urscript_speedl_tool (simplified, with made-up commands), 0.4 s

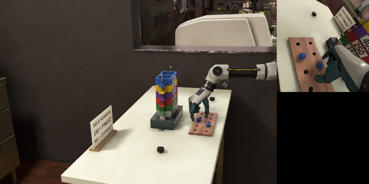R 262 581 1379, 0 100 0, -92 0 -39, 39, tips 15 7 125, 15 79 126, 7 43 75, -10 40 66, -21 39 60. Base. Camera 1375, -1 31 95, 100 5 0

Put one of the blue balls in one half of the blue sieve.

speedl(in_tool([0.002, -0.001, 0.011, 0.00, 0.00, 0.00]), a=5)
rq_move(200)
set_thumb([0.000, 0.027, -0.001])
set_index([0.001, -0.017, -0.002])
set_middle([0.000, 0.000, 0.000])
set_ring([0.000, 0.000, 0.000])
set_little([0.000, 0.000, 0.000])
set_base([0.000, 0.000, 0.000])
